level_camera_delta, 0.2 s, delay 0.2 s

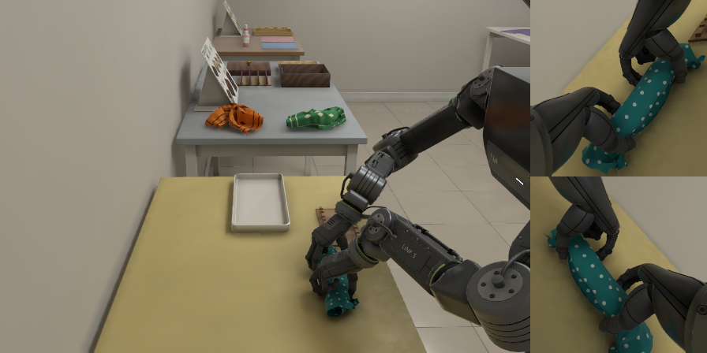R 146 651 1020, 2 100 -6, -93 0 -37, 55, tips 13 2 104, 20 73 105, 6 66 105, -8 34 55, -18 32 50. L 148 651 925, 1 100 7, 95 1 -31, 42, tips 12 -9 105, 20 -61 106, 5 -67 106, -8 -34 56, -18 -33 50. Base. Camera 663, 0 39 92, 100 -1 0

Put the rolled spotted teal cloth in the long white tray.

R501502500500500499462t501527498i499484499m499490499r500500497l501500498 L501502500500500499466t502475496i498513498m500508498r500500497l501499497 B500500500
